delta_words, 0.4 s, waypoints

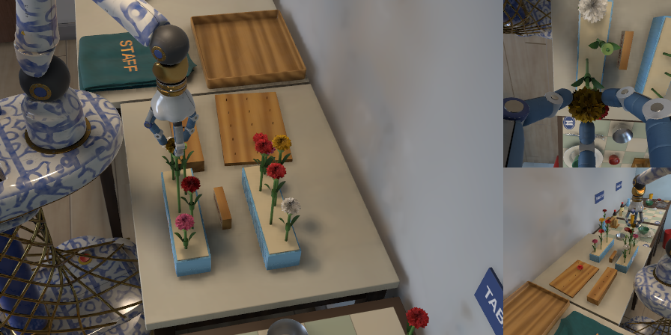R -124 930 971, 0 100 0, 97 0 -23, 36, tips 0 -26 146, 23 13 146, -23 13 146. Base. Camera 1225, 3 72 70, 100 -4 0

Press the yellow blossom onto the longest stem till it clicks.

R down 4 tipaway 0 close 16t500505499i494496497m506496497 B500500500
